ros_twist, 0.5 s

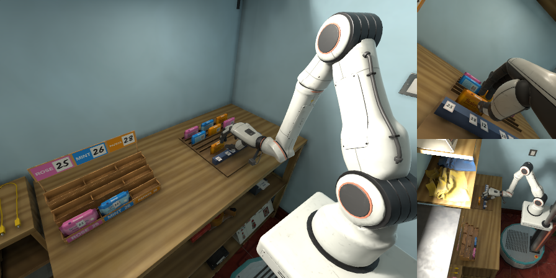R 627 -69 913, 63 7 -78, 77 10 63, 13, tips 21 50 176, 34 83 177, 9 84 178, -14 57 94, -30 55 84. Base. Camera 56 459 1493, 65 -48 -59, -57 -82 4

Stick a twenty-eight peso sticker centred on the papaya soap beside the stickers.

twist: {linear: {x: -0.032, y: -0.005, z: -0.015}, angular: {x: 0.02, y: -0.21, z: 0.00}}
gripper: {position: 0.013}
thumb: {thumb_x: 0.000, thumb_y: 0.001, thumb_z: 0.001}
index: {index_x: 0.000, index_y: 0.000, index_z: 0.002}
middle: {middle_x: 0.000, middle_y: 0.000, middle_z: 0.002}
ring: {ring_x: 0.003, ring_y: 0.000, ring_z: -0.001}
little: {little_x: -0.001, little_y: 0.000, little_z: 0.002}
cmd_vel: {linear: {x: 0.000, y: 0.000}, angular: {z: 0.000}}
